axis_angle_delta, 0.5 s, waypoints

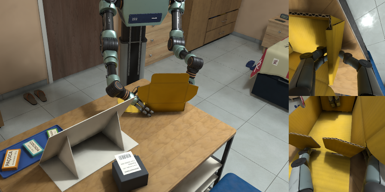R 611 -147 21, -1 79 -61, 100 2 1, 126, tips 0 -76 145, 12 75 146, -12 75 146. L 613 75 32, 13 -31 -94, 18 94 -29, 14, tips 0 11 142, 12 -19 145, -12 -20 145. Base. Camera 1809 -644 955, -77 31 -56, 33 94 7

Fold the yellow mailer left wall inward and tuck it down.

right position: 0.1 0.0 -0.1; rotation: 0.57 -0.62 -0.53 0.3; thumb: 0.0 0.0 0.0; index: 0.0 0.1 -0.1; middle: 0.0 0.0 0.0
left position: -0.1 0.6 -1.3; rotation: -0.97 0.17 -0.18 13.0; gripper: 0.0; thumb: 0.0 -2.1 -1.2; index: 0.0 2.5 -1.0; middle: 0.0 2.4 -1.0
base: 0.0 0.0 0.0
